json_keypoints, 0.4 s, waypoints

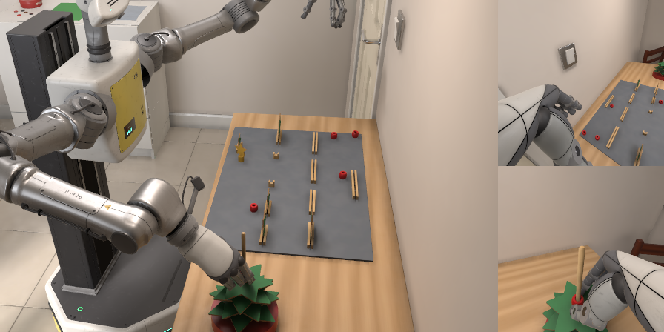R 585 -589 134, 31 39 -87, 78 -62 0, 8, tips 16 34 134, 17 67 135, 7 49 68, -11 46 61. L 639 330 350, -22 -37 -90, -86 52 0, 104, tips 9 10 133, 25 -112 135, 6 -113 135, -11 -113 131. Base. Camera 749 -1334 893, -16 82 -55, 98 19 -1
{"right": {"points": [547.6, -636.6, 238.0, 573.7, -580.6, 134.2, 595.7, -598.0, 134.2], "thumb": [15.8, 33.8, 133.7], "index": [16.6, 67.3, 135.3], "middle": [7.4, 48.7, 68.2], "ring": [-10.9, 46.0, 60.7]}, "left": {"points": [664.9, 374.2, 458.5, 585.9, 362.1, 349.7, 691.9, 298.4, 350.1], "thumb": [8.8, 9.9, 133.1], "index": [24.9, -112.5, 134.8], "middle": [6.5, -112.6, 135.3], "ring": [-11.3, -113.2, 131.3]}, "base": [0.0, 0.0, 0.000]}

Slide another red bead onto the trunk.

{"right": {"points": [547.5, -636.4, 235.8, 572.8, -579.8, 131.9, 596.4, -598.6, 131.8], "thumb": [15.8, 32.8, 133.7], "index": [16.7, 69.0, 135.7], "middle": [7.3, 48.7, 68.1], "ring": [-10.8, 46.0, 60.6]}, "left": {"points": [665.0, 374.5, 458.3, 586.0, 362.4, 349.5, 692.0, 298.6, 350.0]}}
